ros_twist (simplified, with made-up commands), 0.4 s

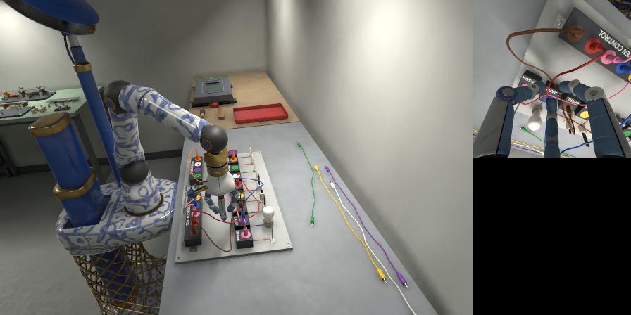R 390 -277 115, 0 -1 -100, 1 100 -1, 27, tips 0 -22 146, 19 11 146, -19 11 146. Base. Camera 412 -934 702, 4 85 -52, 99 -9 -7

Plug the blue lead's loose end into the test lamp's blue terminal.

twist: {linear: {x: -0.004, y: 0.001, z: -0.021}, angular: {x: 0.00, y: 0.02, z: 0.02}}
gripper: {position: 0.028}
thumb: {thumb_x: 0.000, thumb_y: 0.000, thumb_z: 0.000}
index: {index_x: 0.000, index_y: 0.000, index_z: 0.000}
middle: {middle_x: 0.000, middle_y: 0.000, middle_z: 0.000}
cmd_vel: {linear: {x: 0.000, y: 0.000}, angular: {z: 0.000}}
